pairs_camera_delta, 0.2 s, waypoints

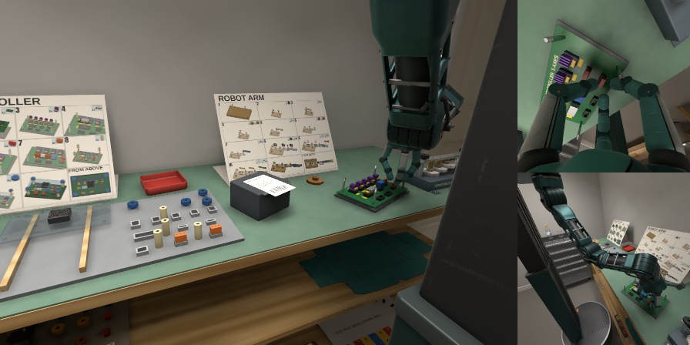R 411 16 846, -3 93 36, 63 30 -71, 21, tips 0 -19 152, 18 10 152, -15 9 152. Base. Camera 365, 3 -93 -36

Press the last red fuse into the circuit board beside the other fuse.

position x=+1 y=-9 z=-2 rotation rx=-0.1 ry=-0.1 rz=+0.0 grip=+3 thumb thumb_x=+0 thumb_y=+0 thumb_z=+0 index index_x=+3 index_y=+2 index_z=+1 middle middle_x=+0 middle_y=+0 middle_z=+0 | base forward=+0 left=+0 turn_left=+0.0
